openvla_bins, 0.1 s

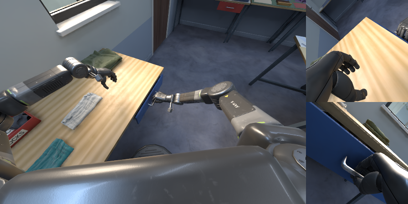R 17 -2 857, -38 33 86, -82 -56 -15, 0, tips 16 50 120, 24 55 125, 4 49 123, -13 52 122, -28 64 109. L -267 -116 649, 0 52 85, -49 74 -45, 52, tips 15 -13 124, 21 -80 125, 4 -80 126, -13 -81 121, -28 -82 110. Base. Head -6 58. Camera 1425, 0 -52 -85

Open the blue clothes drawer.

132 130 127 128 128 128 0 128 128 128 128 127 128 128 128 128 128 128 128 129 128 128 128 128 128 128 128 128 139 128 128 128 128 128 128 128 128 128 128 128 128 128 128 128 128 128 128 128 128
